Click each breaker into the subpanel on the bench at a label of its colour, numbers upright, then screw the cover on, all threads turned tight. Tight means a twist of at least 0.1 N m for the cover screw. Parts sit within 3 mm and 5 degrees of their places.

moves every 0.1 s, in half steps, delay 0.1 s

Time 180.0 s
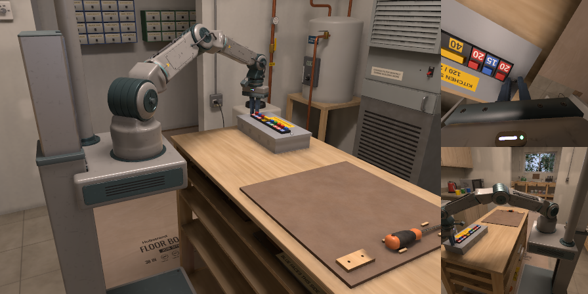C522 R537613625500600500414500551015e478526566

R500498500500394500500
R500500500500394500500
R500500500501394498500
R500500500501394498500
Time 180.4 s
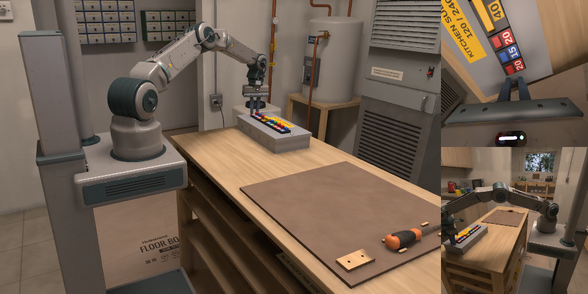C522 R537613625500600500404500471015e482524563

R500500500500394500500
R500500500500392500500
R500500500500392500500
R501498498501394498500
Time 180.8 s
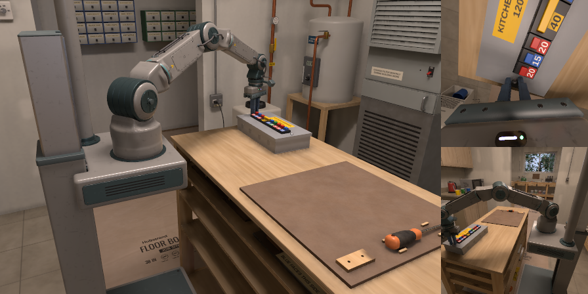C522 R537613625499600500450500414015e485523561

R500500500501402498500
R500500500500436500500
R498500499500472500500
R501500498
